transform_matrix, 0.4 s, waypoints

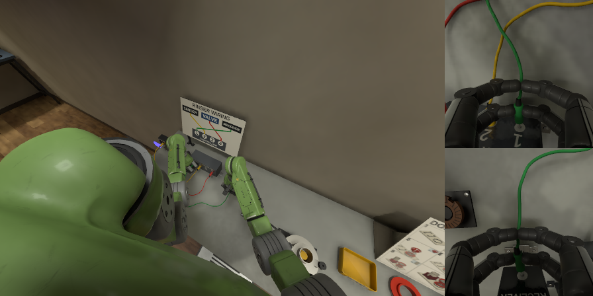R 390 145 83, -3 0 -100, 2 100 0, 0, tips 19 -7 130, 18 5 130, -18 10 129, -18 -12 129. L 391 443 32, -2 -18 -98, 3 98 -18, 0, tips 19 9 131, 18 -5 131, -18 -11 130, -18 11 129. Base. Camera 98 40 876, 52 30 -80, 50 -87 0
right matrix: -0.999 0.021 -0.026 0.390 0.021 1.000 0.000 0.145 0.026 0.000 -1.000 0.083; gripper: 0.000; thumb: 0.019 -0.007 0.130; index: 0.018 0.005 0.130; middle: -0.018 0.010 0.129; ring: -0.018 -0.012 0.129
left matrix: -0.999 0.028 -0.022 0.391 0.031 0.984 -0.176 0.443 0.017 -0.177 -0.984 0.032; gripper: 0.000; thumb: 0.019 0.009 0.131; index: 0.018 -0.005 0.131; middle: -0.018 -0.011 0.130; ring: -0.018 0.011 0.129
base: 0.000 0.000 0.000

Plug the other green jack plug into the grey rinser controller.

right matrix: -0.999 0.021 -0.026 0.394 0.021 1.000 0.000 0.145 0.026 -0.001 -1.000 0.083; thumb: 0.019 0.007 0.120; index: 0.018 -0.018 0.113; middle: -0.018 -0.012 0.115; ring: -0.018 0.009 0.116
left matrix: -0.999 0.028 -0.018 0.396 0.031 0.984 -0.174 0.443 0.012 -0.175 -0.985 0.032; thumb: 0.019 -0.007 0.119; index: 0.018 0.019 0.112; middle: -0.018 0.011 0.115; ring: -0.018 -0.011 0.115
